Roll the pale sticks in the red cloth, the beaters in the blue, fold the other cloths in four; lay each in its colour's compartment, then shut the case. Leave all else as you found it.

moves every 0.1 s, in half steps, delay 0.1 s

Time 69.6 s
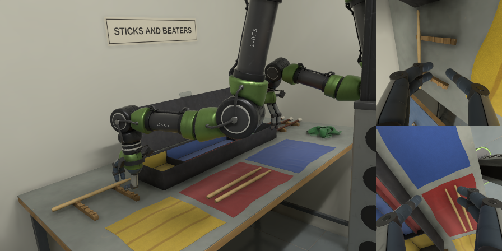C514 R581580551501600500539500408070t500456645i512543646m488543646e650539476 L439602479459579545555561442025t500521646i512480646m488480646e529540429

L428522542504500504500
L440524550504500504500
L447526555
L450526555503500503500
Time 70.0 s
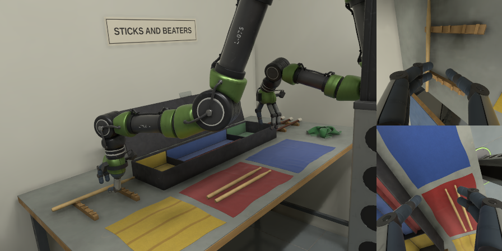C514 R581580551501600500539500408070t500456645i512543646m488543646e650539476 L426606486457577547553564444025t500521646i512480646m488480646e516535435

L451526554503498503500
L459522544
L470516535503500503500
L483508520
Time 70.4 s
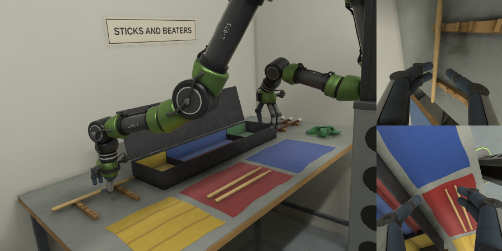C514 R581580551501600500539500408070t500456645i512543646m488543646e651539476 L418610495456576548552565445025t500521646i512480646m488480646e505528442

hold
hold
hold
hold
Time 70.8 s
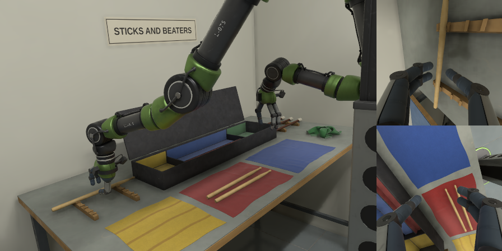C514 R581580551501600500539500408070t500456645i512543646m488543646e651539476 L416611497455575548552566445025t500521646i512480646m488480646e504527443

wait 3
L503498500
hold
hold
R501504499 L503502500
R501514499e499514499 L501512499e497512503
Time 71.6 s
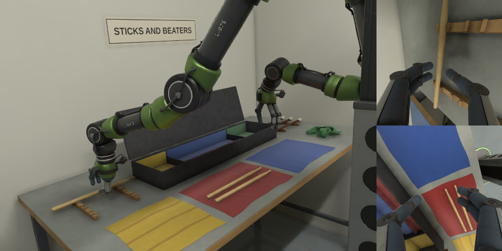C514 R581580551501600500539500408070t500456645i512543646m488543646e651539476 L416612497455575548552566445025t500521646i512480646m488480646e504527443

R501524499e499526499 L500522500e497524503
R504526499e499530499 L501524499e499528501
hold
hold
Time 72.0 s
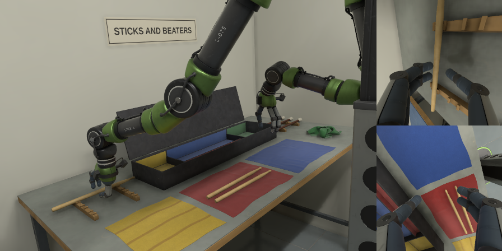C514 R582584550501600500539500408070t500456645i512543646m488543646e651543476 L416615497455575548552566445025t500521646i512480646m488480646e504531443

R501500499
hold
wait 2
L495500507
L488502513499498501500
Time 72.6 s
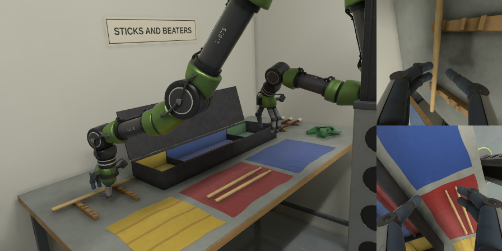C514 R581584550501600500539500408070t500456645i512543646m488543646e651543476 L416615497455575548552566445025t500521646i512480646m488480646e503530443

L483504517
L485508516
L486512515
L491512514
